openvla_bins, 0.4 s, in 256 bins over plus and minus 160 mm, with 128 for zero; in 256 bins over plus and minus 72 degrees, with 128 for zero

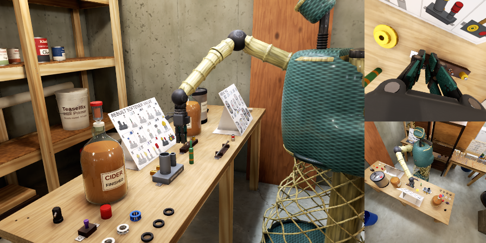R -4 97 1482, 4 96 27, 36 -27 90, 12. Base. Camera 564, -4 -96 -27

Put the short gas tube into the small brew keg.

128 116 125 128 128 128 21 128 128 128
